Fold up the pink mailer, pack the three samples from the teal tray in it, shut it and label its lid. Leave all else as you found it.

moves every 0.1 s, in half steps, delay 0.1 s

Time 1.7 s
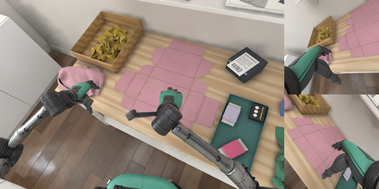C561 R495652309501600500510500599096t515488623i521606624m504606625r487607622l472604602e551639233 L416655327500600499490499401096t515512623i521394624m504394625r487393622l472396602e341640271

B505507474
B509512458
B511516445
B514518435
B515519430
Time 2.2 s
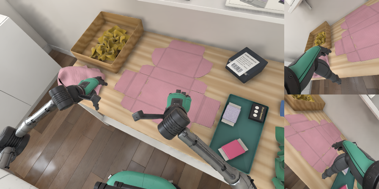C561 R505652304501600500523500597096t515488623i521606624m504606625r487607622l472604602e550639220 L428655332500600499477499403096t515512623i521394624m504394625r487393622l472396602e348640290

B515519431
B513518436
B511515446
B508511460
B504506477
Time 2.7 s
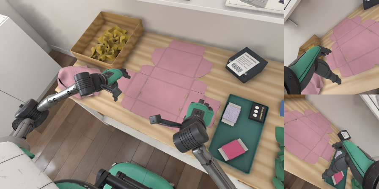C561 R518652295501600500544500590096t515488623i521606624m504606625r487607622l472604602e545639203 L450655339500600499456499410096t515512623i521394624m504394625r487393622l472396602e362640313

hold
hold
hold
hold
hold
